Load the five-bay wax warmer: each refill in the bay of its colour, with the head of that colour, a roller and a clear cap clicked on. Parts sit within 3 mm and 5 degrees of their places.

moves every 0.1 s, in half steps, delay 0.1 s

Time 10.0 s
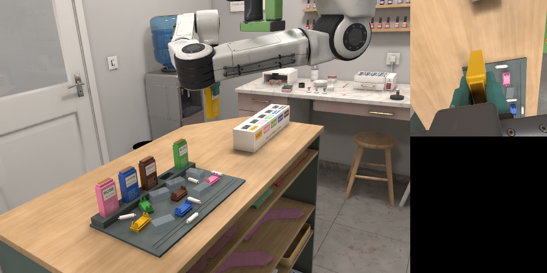C520 R504570542500600500583500444023e492532463

R579522573e498500591
R581526572e502492589
R577532569e505482586
R571544563e509486580
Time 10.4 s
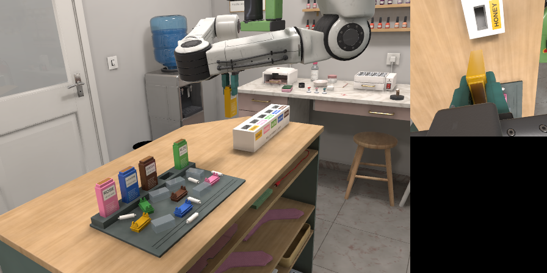C520 R521575558499600500584500445023e491531482

R561554554501498497500e513508570
R539548535
R517538517
R504520505
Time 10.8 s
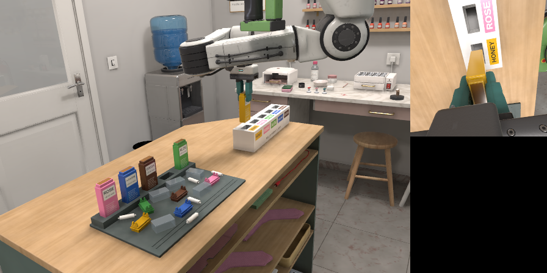C520 R533585569500600500584499446023e493532497

R503506501
hold
hold
R499504498
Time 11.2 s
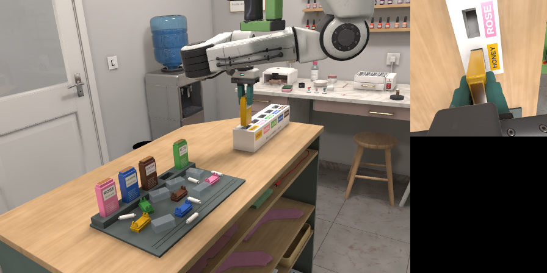C520 R534588570501600500584500446023e494534497

R499510496
R501514497
R501516497
R502524499
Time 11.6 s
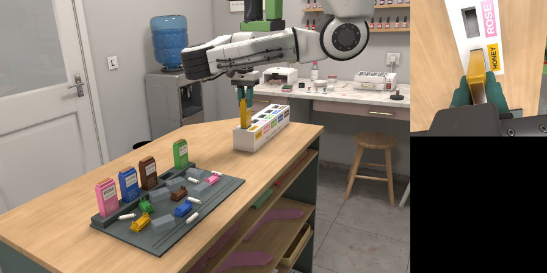C520 R534590569501600500584500446023e494535497

R500532500
R500546500
R500556500
R500552500e503520497
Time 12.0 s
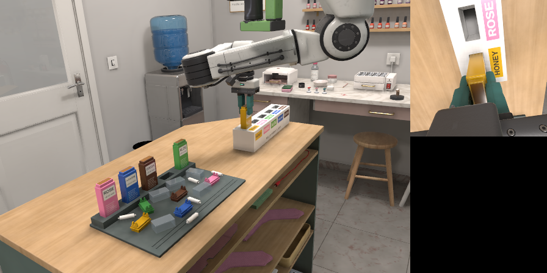C520 R534599569501600500584500446023e494539496

R499540498e504514500
R500526500
R502514499
R500504500
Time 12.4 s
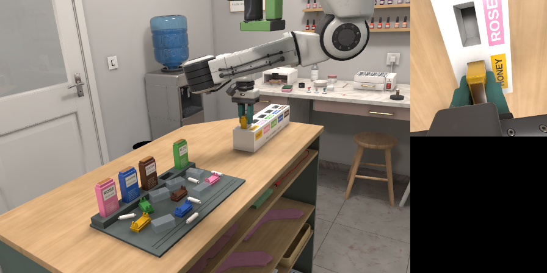C520 R534607569501600500584500446023e495544496

hold
R500500500
hold
hold
R500502500501500502515
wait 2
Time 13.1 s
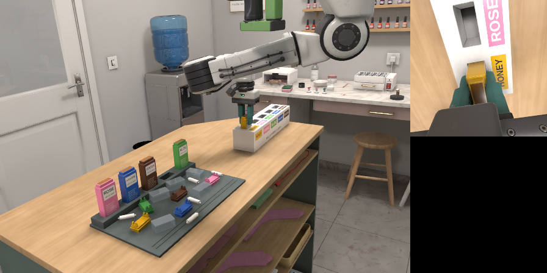C520 R534607569500600500584500446023e495544496

R500500500
hold
hold
hold
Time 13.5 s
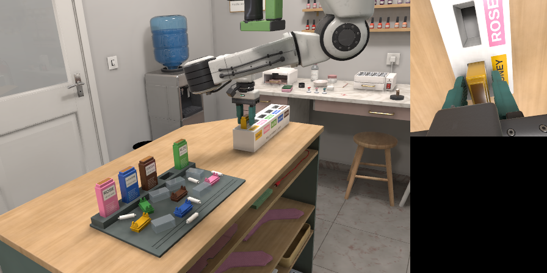C520 R534607569500600500584500446038e495544496

hold
R500484500
R499466496
R485444484
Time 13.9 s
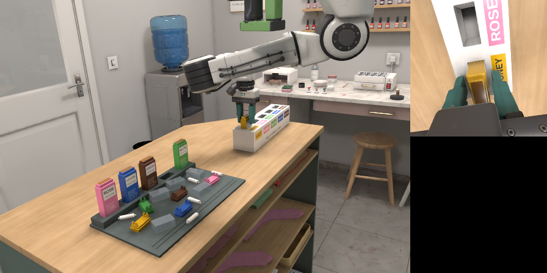C520 R534604569500600501584500446038e495542496

R471434468
R451448448
R435472430e485476409
R427488421e491486397
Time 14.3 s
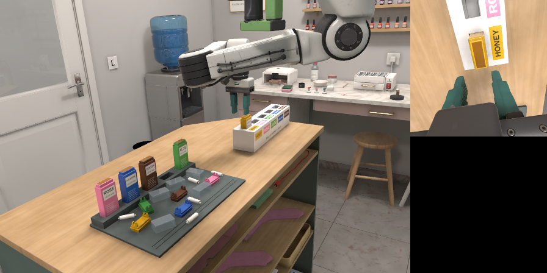C520 R526594561500600501584501446038e492537488

R427496421e497490396
R427500421497502499500e504492402
R427500421e509494400
R427500419e515494404
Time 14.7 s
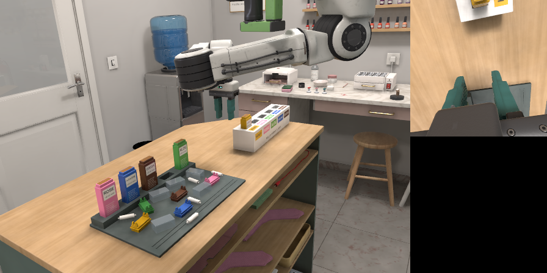C520 R508593542500600500583500445038e492535461

R427502419500500500500e520492405
R425502421e523496414
R425502421e528508421
R427500421
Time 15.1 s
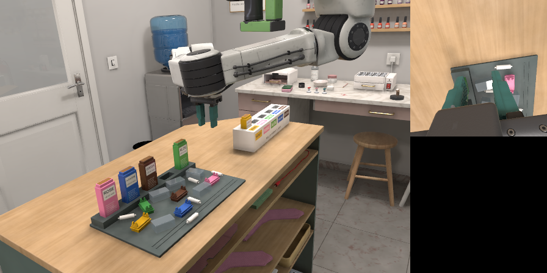C520 R493594525501600500583500445038e497535442

R427500421
R427500421
R425502421501502502500
R425502421e525492454
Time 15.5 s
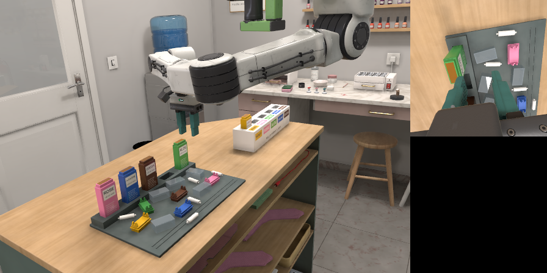C520 R479594510501600500583500445038e502535432

R427502421e522490462
R427500421
R427500421
R425500421
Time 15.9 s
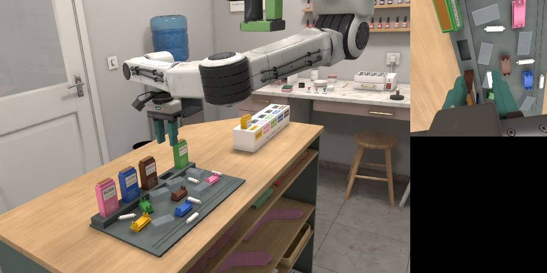C520 R463594493500600501583500444038e507534424

R427502421
R427502421
R427502421498502501500
R425500421
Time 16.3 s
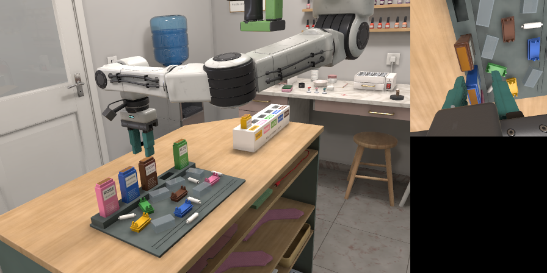C520 R448595476500600501583500444038e509534421

R426502423
R429504424
R435508430e481492524
R451514448
